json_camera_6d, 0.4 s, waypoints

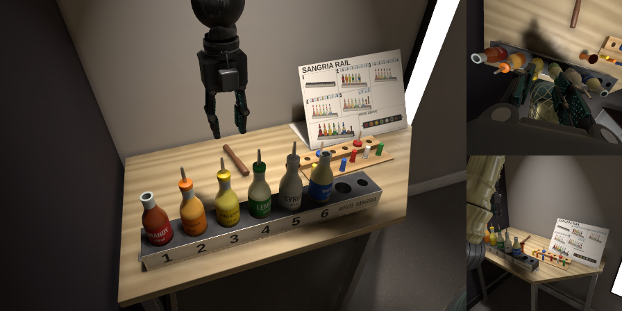R -12 -68 580, 5 79 62, 96 -20 18, 43. Camera 623, -6 -79 -61
{"arm": {"position": [-0.012, -0.068, 0.580], "rotation": [-0.266, -0.585, 0.766, 0.963, -0.204, 0.178], "gripper": 0.043}}

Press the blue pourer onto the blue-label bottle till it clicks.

{"arm": {"position": [0.055, -0.083, 0.640], "rotation": [-0.273, -0.581, 0.767, 0.960, -0.212, 0.181], "gripper": 0.043}}
